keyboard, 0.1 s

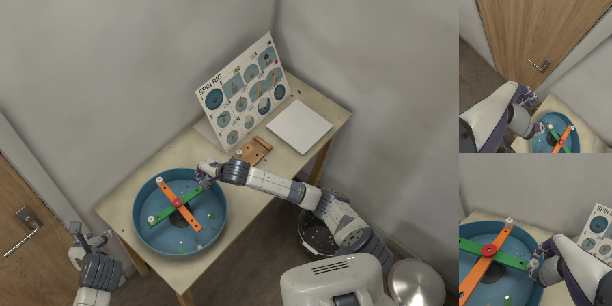R -90 1327 690, -24 96 -12, -54 -3 84, 6, tips 16 33 124, 20 62 126, 7 45 62, -10 44 55, -22 42 50. L -326 1027 386, 17 64 75, 89 -42 15, 40, tips 15 -19 124, 21 -74 125, 4 -75 125, -12 -75 122, -28 -77 109. Camera 1470, 0 85 52, 100 0 0

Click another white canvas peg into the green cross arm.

R> r1 x6 thumb 1 4 -3 index 1 -3 -3 little 0 0 1 L> x1
